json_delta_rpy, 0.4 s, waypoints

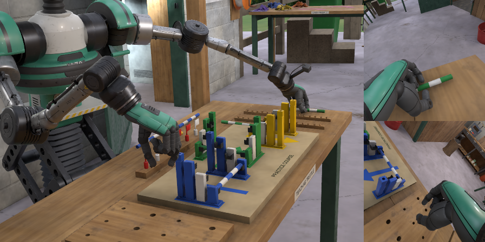R 640 -165 964, -1 0 -100, 77 64 -1, 12, tips 15 28 124, 15 66 125, 6 43 74, -10 40 66, -21 39 60. L 444 791 798, 37 11 -92, 32 -95 1, 9, tips 18 -30 106, 18 -65 107, 6 -43 74, -10 -40 66, -21 -40 59. Base. Camera 1338 -812 1345, -67 68 -30, 73 68 -6

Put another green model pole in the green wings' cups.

{"right": {"position": {"x": -0.3, "y": -0.1, "z": 0.2}, "grip": 0.12, "thumb": {"thumb_x": 0.1, "thumb_y": 0.1, "thumb_z": 0.0}, "index": {"index_x": -0.1, "index_y": -0.3, "index_z": -0.1}, "middle": {"middle_x": -0.1, "middle_y": 0.1, "middle_z": 0.2}, "ring": {"ring_x": 0.0, "ring_y": 0.1, "ring_z": -0.5}, "little": {"little_x": 0.2, "little_y": 0.0, "little_z": 0.0}}, "left": {"position": {"x": 0.2, "y": 0.1, "z": -4.4}, "rotation": {"roll": 0.0, "pitch": -0.1, "yaw": 0.0}, "grip": 0.03, "thumb": {"thumb_x": 0.1, "thumb_y": -4.0, "thumb_z": 0.5}, "index": {"index_x": 0.1, "index_y": 6.0, "index_z": 0.5}, "middle": {"middle_x": 0.0, "middle_y": 0.0, "middle_z": -0.2}, "ring": {"ring_x": -1.0, "ring_y": 0.0, "ring_z": 0.0}, "little": {"little_x": 0.0, "little_y": 1.0, "little_z": 1.0}}, "base": {"forward": 0.0, "left": -0.1, "turn_left": 0.0}}
